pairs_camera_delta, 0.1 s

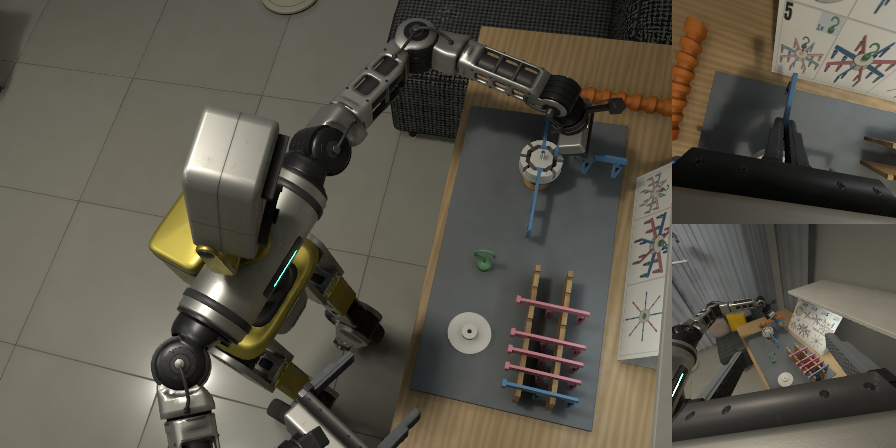R 57 222 924, 71 -55 45, 71 52 -48, 110. L 521 -143 1412, 53 44 72, -26 90 -36, 5. Base. Camera 1443, -16 -41 -90

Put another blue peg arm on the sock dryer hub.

R: position x=+0 y=+0 z=+0 | L: position x=+2 y=+7 z=+14 rotation rx=+0.1 ry=+0.0 rz=-0.1 grip=-5 | base forward=+0 left=+0 turn_left=+0.0
